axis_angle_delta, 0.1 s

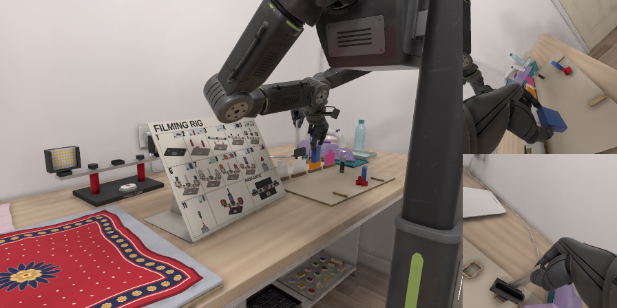R 523 -390 189, 0 0 -100, 100 -5 0, 0, tips 12 29 104, 14 44 106, 5 37 55, -8 34 51, -18 33 46. L 278 -152 164, 17 2 -98, -16 99 -1, 20, tips 12 -16 104, 13 -61 106, 5 -36 54, -8 -34 49, -18 -34 45. Base. Camera -251 719 356, 71 -67 -22, -68 -73 1

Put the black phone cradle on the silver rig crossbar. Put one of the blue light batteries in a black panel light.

right position: 0.7 5.0 3.1; rotation: 0.03 0.03 1.00 2.3; thumb: 0.2 1.5 -0.5; index: 0.2 -1.6 -0.7; middle: 0.0 0.0 -0.1; ring: 0.0 0.0 -0.1; little: 0.0 0.0 -0.2
left position: 3.7 4.7 4.4; rotation: 0.84 0.11 -0.53 0.8; gripper: 0.6; thumb: 0.1 -1.6 -0.3; index: 0.2 1.6 -0.4; middle: 0.0 0.0 0.0; ring: 0.0 0.0 -0.1; little: 0.0 0.0 -0.1
base: 0.0 0.0 0.0
